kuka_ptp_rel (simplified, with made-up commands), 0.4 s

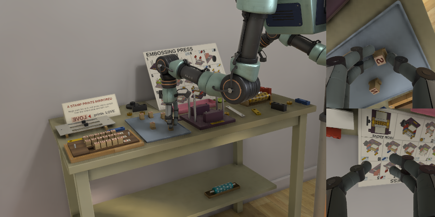R joints -25 2 140 0 -61 -87, 454 -243 205, 82 -1 -58, 2 100 1, 29, tips 0 -24 146, 12 22 147, -12 22 147. L joints 5 1 99 1 -104 -59, 442 243 34, 0 0 -100, -52 85 0, 19, tips 0 18 145, 12 -18 147, -12 -17 146. Torso joints 837. Base. Camera -429 1104 479, 69 -65 -30, -70 -71 -7

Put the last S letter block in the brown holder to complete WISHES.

R: GRIP(28.8)
L: PTP_REL {A1 -0.14, A2 -0.06, A3 0.03, A4 -0.07, A5 0.11, A6 -0.01}
L: GRIP(10.3)
L: SET_thumb({thumb_x 0.0, thumb_y -4.1, thumb_z 0.0})
L: SET_index({index_x 0.0, index_y 5.9, index_z -0.9})
L: SET_middle({middle_x 0.0, middle_y 4.1, middle_z 0.0})
